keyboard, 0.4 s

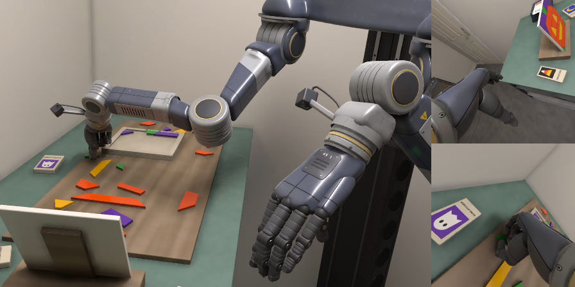R -317 501 1168, 0 100 0, -30 0 95, 7, tips 18 31 106, 18 62 108, 6 43 70, -10 40 62, -21 40 56. L 123 319 492, 0 100 0, 80 0 60, 96, tips 15 12 123, 21 -106 124, 4 -106 125, -13 -107 122, -28 -104 102. Base. Camera 517, 2 35 94, 100 -7 0

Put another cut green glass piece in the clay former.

R> d4 r28 w6 q10 x7 middle 0 0 -4 ring 0 1 -3 little -1 0 -3
